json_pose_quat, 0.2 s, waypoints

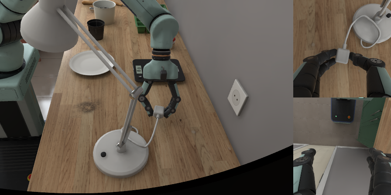R 532 15 371, 0 0 -100, 0 100 0, 152, tips 0 -92 177, 15 90 178, -15 90 178. L 358 766 51, 42 0 -91, -2 -100 0, 32, tips 0 29 176, 15 -22 178, -15 -29 178. Camera 908 619 620, -73 13 -67, 12 99 7
{"right": {"position": [0.532, 0.015, 0.371], "rotation": [0.000, 0.000, -1.000, 0.000], "gripper": 0.152, "thumb": [0.000, -0.092, 0.177], "index": [0.015, 0.090, 0.178], "middle": [-0.015, 0.090, 0.178]}, "left": {"position": [0.358, 0.766, 0.051], "rotation": [0.000, 0.977, -0.008, 0.213], "gripper": 0.032, "thumb": [0.000, 0.029, 0.176], "index": [0.015, -0.022, 0.178], "middle": [-0.015, -0.029, 0.178]}}

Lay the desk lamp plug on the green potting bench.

{"left": {"position": [0.340, 0.755, 0.050], "rotation": [-0.015, 0.976, 0.060, 0.208], "gripper": 0.017, "thumb": [0.000, 0.017, 0.173], "index": [0.015, -0.014, 0.176], "middle": [-0.015, -0.020, 0.175]}}
